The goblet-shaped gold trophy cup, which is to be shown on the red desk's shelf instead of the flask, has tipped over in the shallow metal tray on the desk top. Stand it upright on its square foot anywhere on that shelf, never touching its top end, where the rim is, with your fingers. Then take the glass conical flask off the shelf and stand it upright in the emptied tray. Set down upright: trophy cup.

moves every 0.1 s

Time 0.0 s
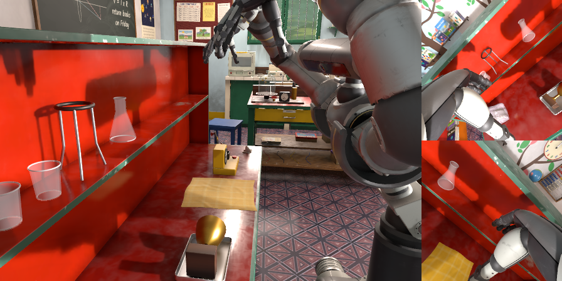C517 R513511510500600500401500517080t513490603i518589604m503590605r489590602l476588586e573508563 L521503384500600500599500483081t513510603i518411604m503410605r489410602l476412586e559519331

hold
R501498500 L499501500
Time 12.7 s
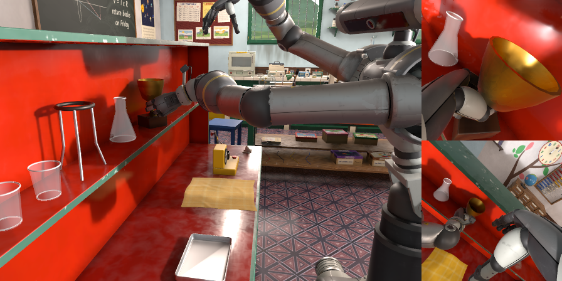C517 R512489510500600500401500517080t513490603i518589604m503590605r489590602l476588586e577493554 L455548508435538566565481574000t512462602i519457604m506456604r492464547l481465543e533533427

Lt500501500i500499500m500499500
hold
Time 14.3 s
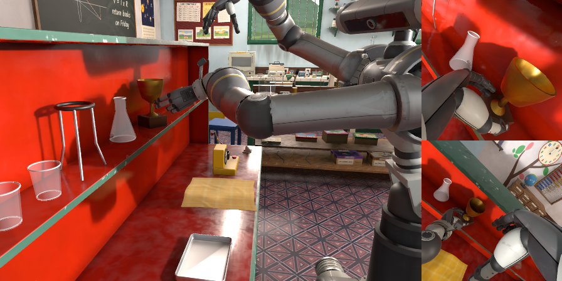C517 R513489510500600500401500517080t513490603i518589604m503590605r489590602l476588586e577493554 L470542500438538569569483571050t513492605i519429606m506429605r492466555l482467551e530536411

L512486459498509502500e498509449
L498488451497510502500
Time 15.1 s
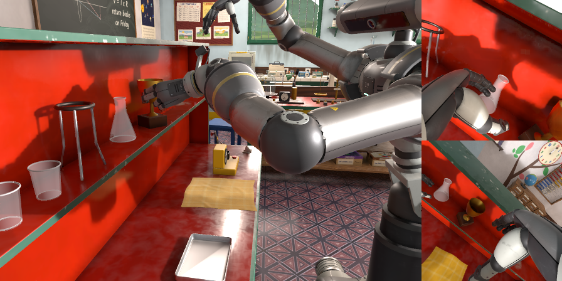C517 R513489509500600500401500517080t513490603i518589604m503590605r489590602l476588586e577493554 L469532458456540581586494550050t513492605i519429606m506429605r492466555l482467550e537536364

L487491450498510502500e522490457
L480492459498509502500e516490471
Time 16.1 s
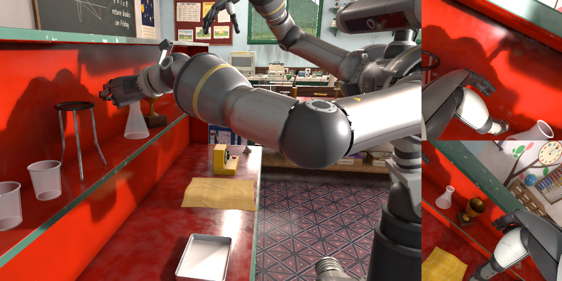C517 R513489510500600500401500517080t513490603i518589604m503590605r489590602l476588586e577493554 L451529441468542585594500535050t513492605i519429606m506429605r492466555l482467550e540530356

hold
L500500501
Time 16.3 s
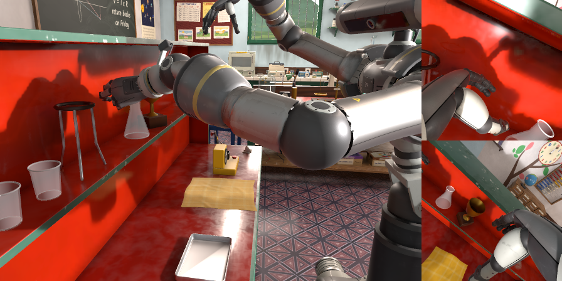C517 R512489510500600500401500517080t513490603i518589604m503590605r489590602l476588586e577493554 L451529441469542585594500535050t513492605i519429606m506429605r492466555l482467550e540530356

L501501506
L502503513
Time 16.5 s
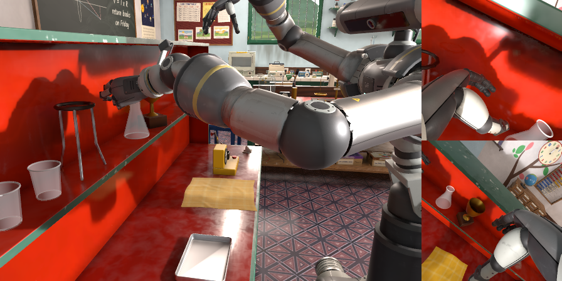C517 R513489509500600500401500517080t513490603i518589604m503590605r489590602l476588586e577493554 L452529442469542585594500535050t513492605i519429606m506429605r492466555l482467550e540531357

L505507524
L506509533
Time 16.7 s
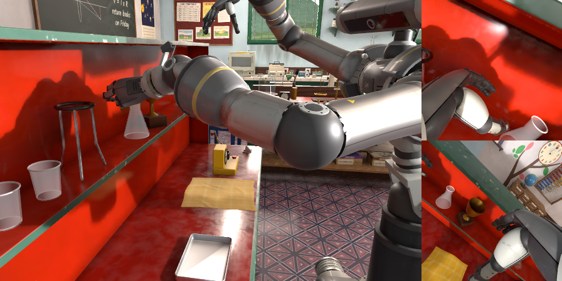C517 R513489509500600500401500517080t513490603i518589604m503590605r489590602l476588586e577493554 L453530447469542585594500535050t513492605i519429606m506429605r492466555l482467550e538532360

L506510540e489506525
L504512541t500499500m500502500e489505528
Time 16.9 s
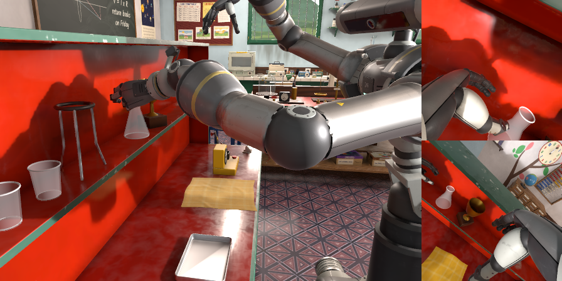C517 R513489509500600500401500517080t513490603i518589604m503590605r489590602l476588586e577493554 L454533456469542585594500535050t513492605i519429606m506429605r492466555l482467550e536533365

L499513536t500496500i500504500m500505500
L494514529m500505500
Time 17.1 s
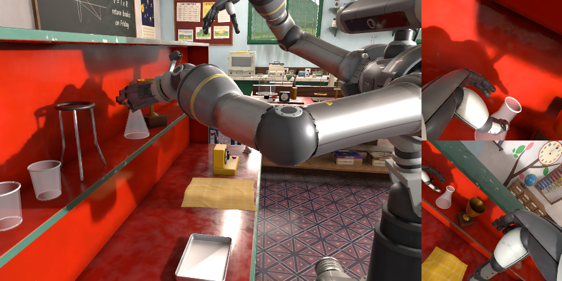C517 R513489510500600500401500517080t513490603i518589604m503590605r489590602l476588586e577493554 L454535462469542585594500534050t513492605i519429606m506430605r492466555l482467550e534535371

L493511522t500496500i500504500m500505500
L495507515t500496500i500504500
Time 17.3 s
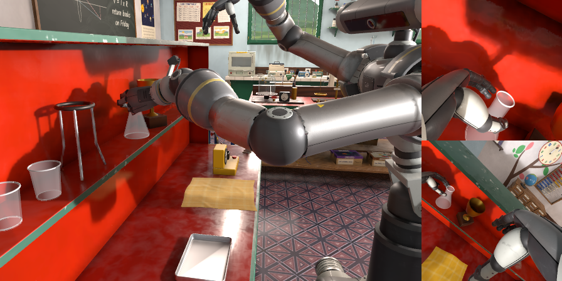C517 R512489510500600500401500517080t513490603i518589604m503590605r489590602l476588586e577493554 L452538469469542585594500535042t513489605i519433606m506434606r492466555l482467550e532537377

L498503508t500498500i500501500
Lt500491499i500505499m500505499r500500499l501500499
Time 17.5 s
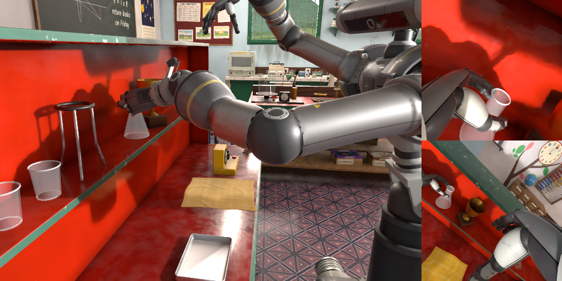C517 R513489510500600500401500517080t513490603i518589604m503590605r489590602l476588586e577493554 L452539471469542585594500535039t513487605i519435606m506436605r492466555l482467550e532537379

Lt500499500i501502500m500501500r500501500l501500500
Lt500496499i500503499m500503499
